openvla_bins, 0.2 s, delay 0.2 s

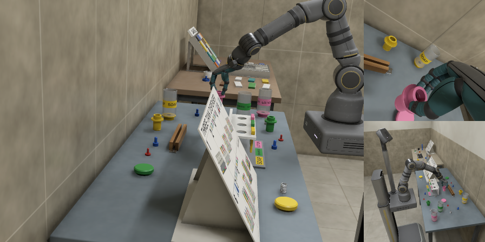R 138 -112 1680, -7 96 29, -74 -24 63, 23, tips 14 20 104, 20 56 105, 4 56 105. Base. Camera 539, 6 -96 -29

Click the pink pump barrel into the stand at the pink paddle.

148 125 98 126 150 135 27 128 128 128 128 128 128 128 128 128 128 128 128
